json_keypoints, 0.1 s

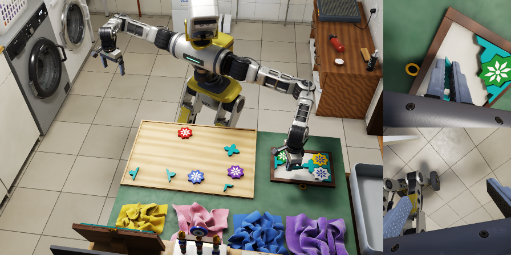R 280 -380 194, 0 0 -100, 0 -100 0, 110. L 269 603 77, 0 0 -100, -75 -66 0, 9. Base. Camera 1325 901 1413, -55 -42 -72, -58 81 -3
{"right": {"points": [279.8, -380.1, 313.6, 279.8, -315.1, 193.6, 279.7, -445.1, 193.6]}, "left": {"points": [268.3, 603.7, 196.6, 257.8, 593.6, 76.6, 279.4, 612.7, 76.6]}, "base": [0.0, 0.0, 0.000]}

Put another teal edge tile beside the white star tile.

{"right": {"points": [279.7, -380.0, 314.0, 279.7, -315.0, 193.9, 279.5, -445.0, 194.0]}, "left": {"points": [252.6, 649.9, 185.5, 244.4, 643.7, 65.5, 260.9, 655.0, 65.5]}, "base": [-0.1, 0.0, 0.000]}
